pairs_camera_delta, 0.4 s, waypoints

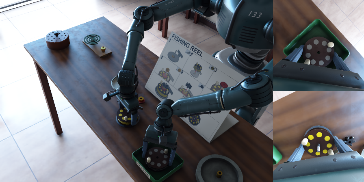R -39 102 1225, 0 73 69, -52 -59 62, 93. L 80 255 1073, -12 92 38, -94 -22 24, 93. Base. Camera 949, 0 -72 -69

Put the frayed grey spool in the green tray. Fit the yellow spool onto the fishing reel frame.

R: position x=+0 y=+1 z=+1 rotation rx=-0.1 ry=+0.3 rz=+0.4 grip=+12 | L: position x=+1 y=+0 z=+1 rotation rx=-0.1 ry=+0.3 rz=-0.1 grip=+11 | base forward=+0 left=+0 turn_left=+0.0
